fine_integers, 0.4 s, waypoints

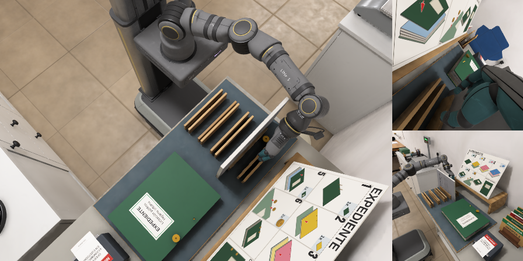R 592 -130 974, -13 -13 -98, 4 -99 12, 23, tips 12 15 104, 13 63 106, 5 37 62. Base. Camera 573 -421 1833, -21 21 -95, 72 70 0
59189,-12969,97363,30085,419,-2039,2258,1238,1485,10411,1295,6346,10555,545,3661,6242,0,0,0

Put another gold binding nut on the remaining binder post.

56878,-4648,92242,29962,-612,-2395,2261,1262,1420,10408,1293,6453,10556,469,3651,6198,10,25,0
